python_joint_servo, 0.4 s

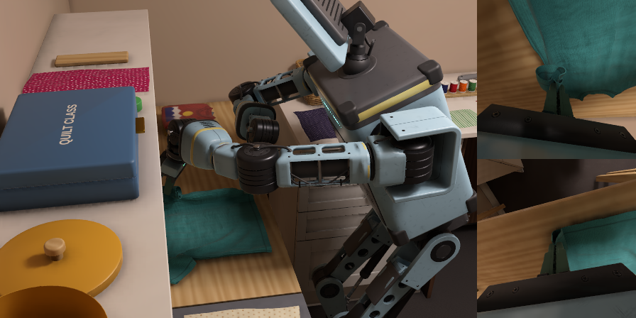R joints 83 35 -81 134 51 -107 92, 357 -136 44, 22 -10 -97, 3 99 -10, 2. L joints 110 -6 -95 60 76 -71 43, 590 -109 85, 26 -14 -95, 43 90 -1, 3. Torso joints 419. Base. Camera 601 1244 990, -13 -85 -52, -99 16 -1
right.servo_j([1.453, 0.616, -1.408, 2.343, 0.899, -1.870, 1.607])
right.gripper.move(0.002)
left.servo_j([1.919, -0.102, -1.650, 1.053, 1.326, -1.231, 0.758])
left.gripper.move(0.003)
torso.move(0.419)
base.move(0.000, 0.000, 0.000)

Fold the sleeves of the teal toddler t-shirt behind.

right.servo_j([1.542, 0.511, -1.478, 2.289, 0.968, -1.939, 1.695])
right.gripper.move(0.001)
left.servo_j([1.928, 0.013, -1.611, 1.152, 1.360, -1.174, 0.567])
left.gripper.move(0.001)
